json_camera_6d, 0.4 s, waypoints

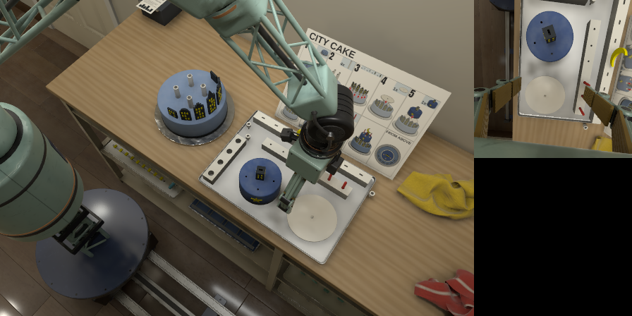R 175 74 1001, 0 46 89, 62 -70 36, 148. Base. Camera 1044, -3 -47 -88
{"arm": {"position": [0.175, 0.074, 1.001], "rotation": [-0.786, -0.548, 0.285, 0.618, -0.698, 0.361], "gripper": 0.148}, "base": [0.000, 0.000, 0.000]}

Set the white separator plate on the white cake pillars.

{"arm": {"position": [0.212, 0.152, 1.030], "rotation": [-0.806, -0.511, 0.298, 0.592, -0.716, 0.371], "gripper": 0.160}, "base": [0.000, 0.000, 0.000]}
